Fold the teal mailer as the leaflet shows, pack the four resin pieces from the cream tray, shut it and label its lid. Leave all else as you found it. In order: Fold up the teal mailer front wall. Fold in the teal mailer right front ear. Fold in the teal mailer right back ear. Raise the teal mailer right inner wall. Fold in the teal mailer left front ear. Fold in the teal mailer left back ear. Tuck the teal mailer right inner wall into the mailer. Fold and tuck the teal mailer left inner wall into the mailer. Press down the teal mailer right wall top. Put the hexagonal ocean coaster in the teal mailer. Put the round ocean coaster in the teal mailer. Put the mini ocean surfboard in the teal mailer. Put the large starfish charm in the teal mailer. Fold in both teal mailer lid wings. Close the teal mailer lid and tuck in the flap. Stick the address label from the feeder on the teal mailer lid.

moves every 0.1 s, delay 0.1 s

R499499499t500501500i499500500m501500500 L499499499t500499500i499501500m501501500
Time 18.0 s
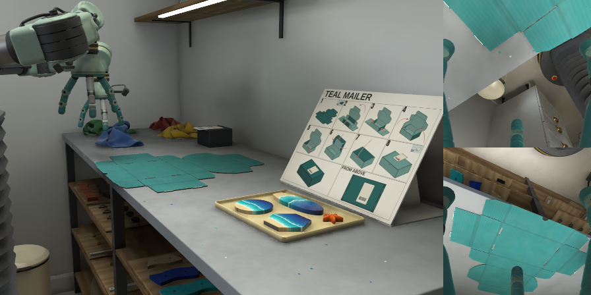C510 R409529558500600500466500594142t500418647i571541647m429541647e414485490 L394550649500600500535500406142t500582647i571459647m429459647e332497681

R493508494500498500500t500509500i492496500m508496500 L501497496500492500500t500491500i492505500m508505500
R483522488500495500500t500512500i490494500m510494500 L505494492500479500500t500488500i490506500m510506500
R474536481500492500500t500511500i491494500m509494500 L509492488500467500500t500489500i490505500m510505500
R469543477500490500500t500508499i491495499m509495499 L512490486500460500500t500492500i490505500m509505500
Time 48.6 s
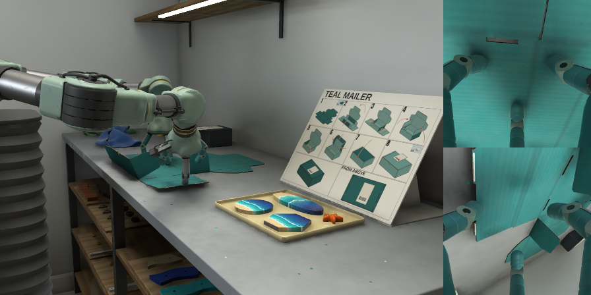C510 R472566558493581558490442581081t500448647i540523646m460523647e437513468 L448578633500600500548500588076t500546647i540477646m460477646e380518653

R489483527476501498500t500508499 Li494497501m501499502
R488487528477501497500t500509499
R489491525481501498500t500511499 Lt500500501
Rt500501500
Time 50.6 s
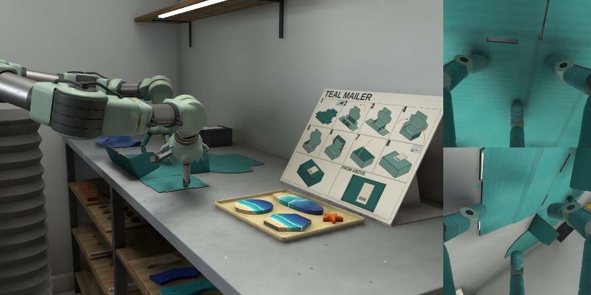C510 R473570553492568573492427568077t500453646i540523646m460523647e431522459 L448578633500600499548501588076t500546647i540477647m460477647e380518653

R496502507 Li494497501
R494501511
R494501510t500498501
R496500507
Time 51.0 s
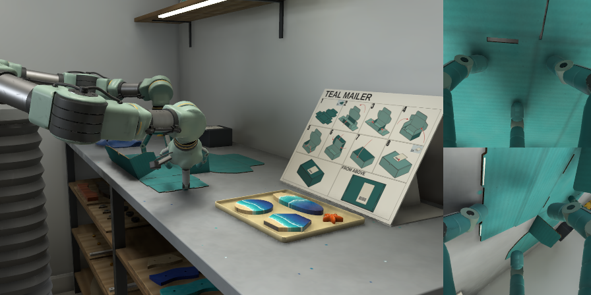C510 R473571555492568573492427568077t500454646i540523646m460523647e431522460 L448578633500600499548501588076t500546647i540477647m460477647e380518653

R496498506499499500500 Li494496500m501500500
R496495507498499500500t500499501
R495490509492499500500 Li493496500m501499500
R495486512487500500500
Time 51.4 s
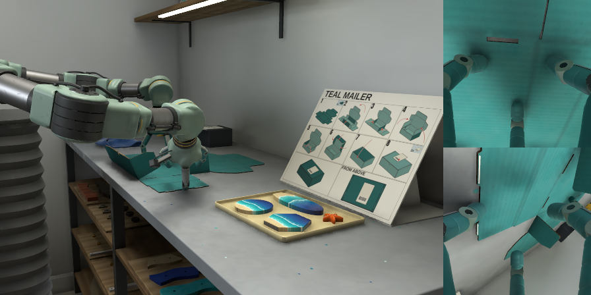C510 R473570555493570571491429569079t500450647i540523646m460523647e432521461 L448578633500600500548501587076t500546647i540477646m460477646e380518653

R494482516481500499500t500503500
R493480519478500498500t500505500 Li493496501
R491480523476500498500t500507499 Lt500501500m501500501
R490482526475501498500t500509499
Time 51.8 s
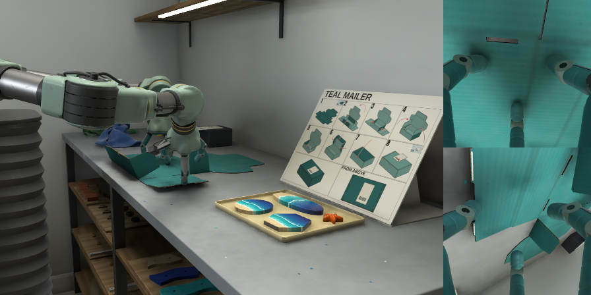C510 R471566559494583555489444582081t500447647i540523646m460523647e438512469 L448578633500600500548500587076t500546647i541477646m460477646e380518653

R488485528476501498500t500510499
R488489527478501498500t500512499 Li492496501
R493492518484501498500t500502500
Rt500497500
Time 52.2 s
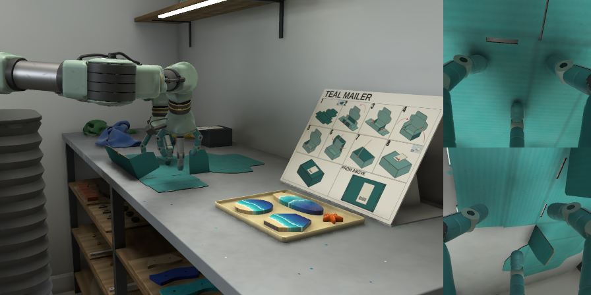C510 R468562566496594535489465593075t500456646i540523646m460523647e443506481 L448578633500600500549501587076t500546647i540477646m460477646e380518653

R499498502 Lm501500501
hold
hold
R499499501 Lm502501502
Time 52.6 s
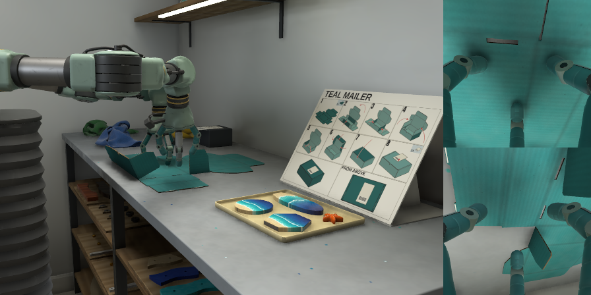C510 R468561568497596528489472595077t500453646i540523646m460523647e444503486 L447578633500600500548500587077t500546647i540477646m460476646e380518653

Li494497501
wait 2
R499498501
Lm501501501
hold
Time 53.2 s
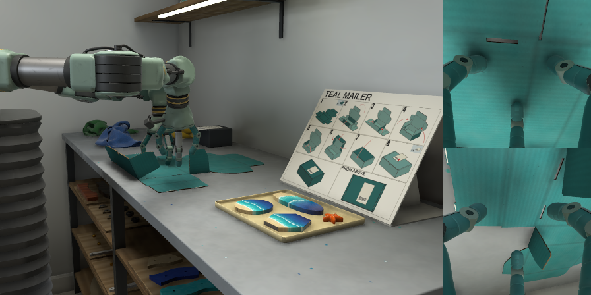C510 R467561568497596528489472595077t500453646i540523646m460523647e444503486 L448578633500600499548501587076t500546647i540477647m460477647e380518653

R500499500
Lm501501500
hold
R502499494506500500500
R506497482516500502500
R509496470527500503500
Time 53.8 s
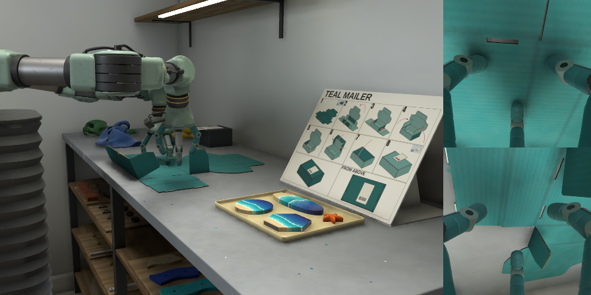C510 R468561568497596528489471595077t500453646i540523646m460523647e444503485 L447578633500600499549501587077t500546647i540477646m460477646e380518653

R512495462533500504500
R513497460536500504500 Lm502501501
R513501461536500504500 Lt500499500
R511510468536500504500
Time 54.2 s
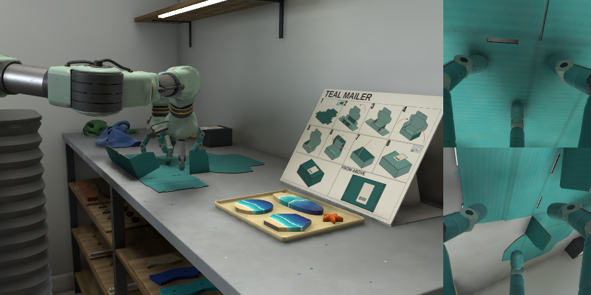C510 R471559557492579561491439578077t500453646i540523646m460523647e434514461 L447578633500600500549500587076t500546647i540477646m460477646e380518653

R508523479536500504500
R504530489530501503500
R502530496 L498511500
R500522501509501500500
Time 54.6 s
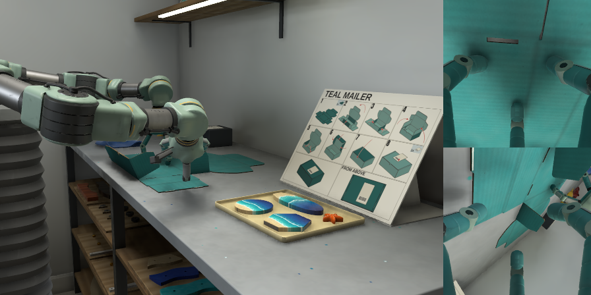C510 R474564550490554584494416554077t500453646i540523646m460523647e428524455 L447578633500600499548501587076t500546647i540477646m460477646e380518653

R499512502 Lt500501500
R497505505501500500500
R495501509
R494500512t500499501
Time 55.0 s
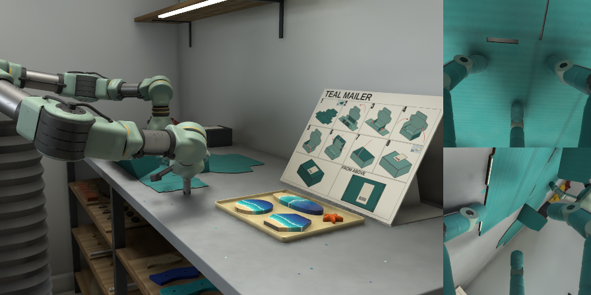C510 R474570550490547588494412547077t500454646i540523646m460523647e426529455 L448578633500600499548501587076t500546647i540477647m460477646e380518653

Rt500498501
R496499507
Li493496501m501500501
hold
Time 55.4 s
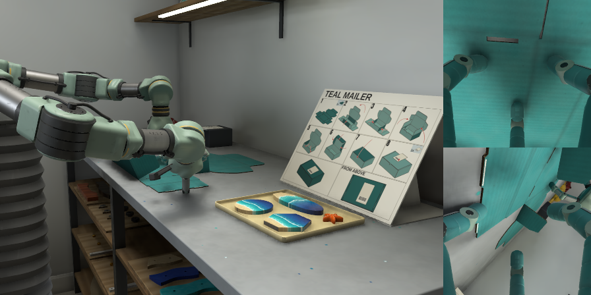C510 R473569552491548587494412547077t500453646i540523646m460523647e426529455 L448578633500600500549501587076t500546647i541477647m461478646e380518653

hold
R497498505e502498502
R496494506 Li492495501
R496488507
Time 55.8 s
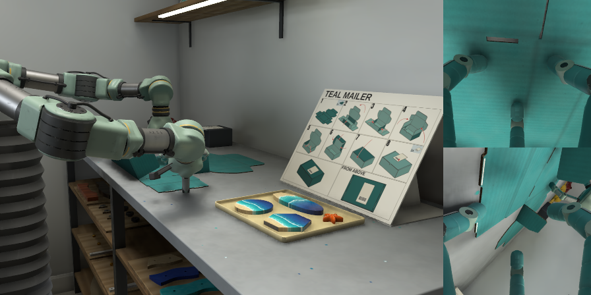C510 R473569552491548587494412548078t500452647i540523646m460523647e426528455 L448578633500600499549501587076t500547647i540477647m461477646e380518653

R495483508 Lm500499501
R494478510t500505500
R492474513t500507500 Lm500500501
R490474517t500509500 Li492496500
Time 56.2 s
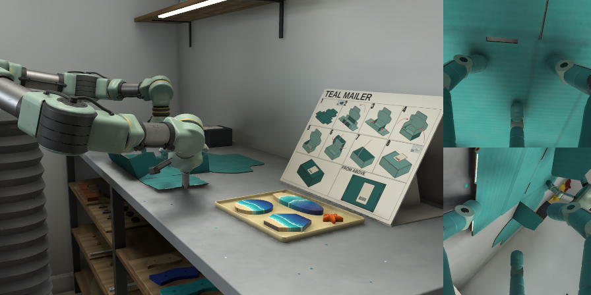C510 R473565553491548587494413548081t500447647i540523646m460523647e427525454 L448578633499600499549501587077t500547647i540477647m461477646e380518653

R488475521t500510500
R487479524t500510500
R487483525t500509500
R490491520 Lt500499500
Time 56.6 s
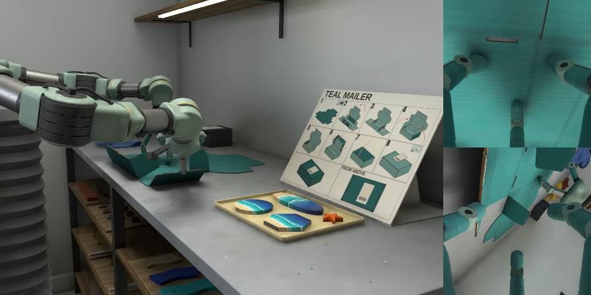C510 R470556557491549587494413548075t500457646i540523646m460523647e428522455 L448578633500600500549500587076t500547647i539477646m460477646e380518653

R494496513t500500501 Lm500499501
Rt500496501
Rt500494501
Rt500495500 Li494497501
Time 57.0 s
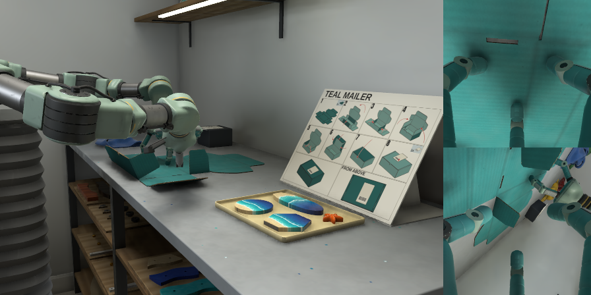C510 R468555561490547587494412547074t500458647i540523646m460523647e429522456 L448578633500600499548501588076t500546647i539476646m460476646e380518653

Rt500496500
Li495497501
Li495498501
R500499500
Lm500501501
Lt500501500
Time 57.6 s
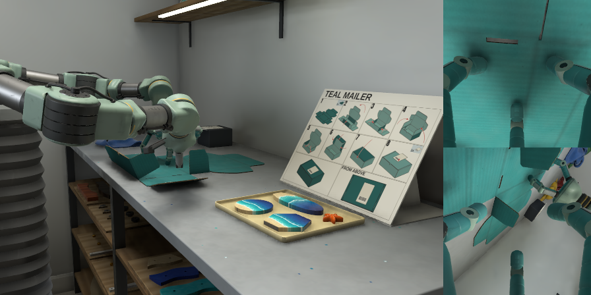C510 R468555561490547588494412547077t500453647i540523646m460523647e429522456 L448578633500600499548501588076t500546647i539476646m460477646e380518653

Li496498502
hold
Li496498502
hold
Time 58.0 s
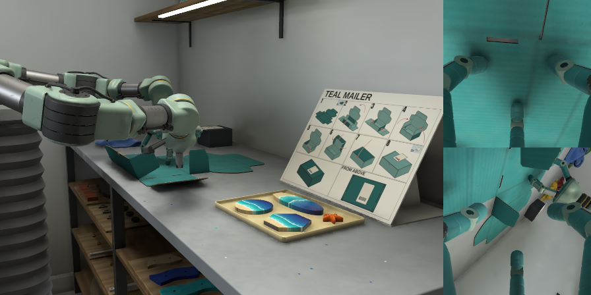C510 R468555561490547588495412547077t500453647i540523646m460523647e429522456 L448578633499600499548501588076t500547647i539477647m460477646e380518653

R503502494
R508506482501500500500
R514512471
R516519466502500500500 Li497498501
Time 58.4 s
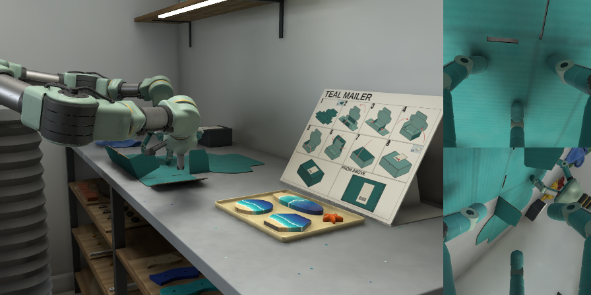C510 R470556558490547588494412546077t500453647i540523646m460523647e428522455 L448578633499600499548501588076t500547647i539477647m460477646e380518653

R513527472502500500500
R507536484502500500500
R501534497502500500500 Lm499499501
R496523507
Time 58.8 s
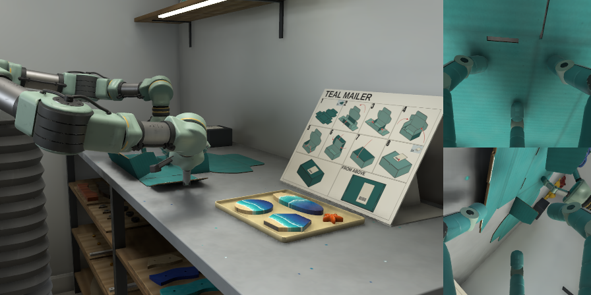C510 R474565549490545589495410544077t500453647i540523646m460523647e426525453 L448578633499600499548501588076t500547647i539477647m461478646e380518653

R493510514501501500500
R490501519501501500500 Lm498499502
R487498524502499500500 Lt500499500i497498501
R485496528503495501500
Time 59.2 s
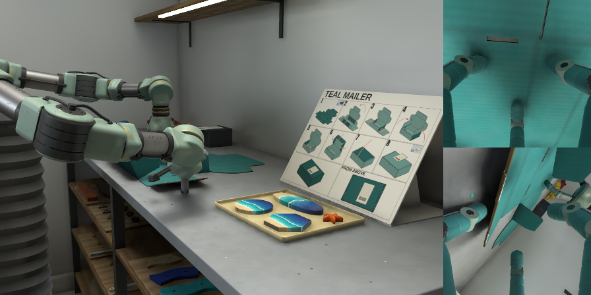C510 R472569553490543590495410543077t500453647i540523646m460523647e426529455 L448578633500600499548501588076t500547647i539477647m461477647e380518653

R486491527504493501500
R488482524504491501500
R490474520505490501500
R490468518506489501500 Lm497498501
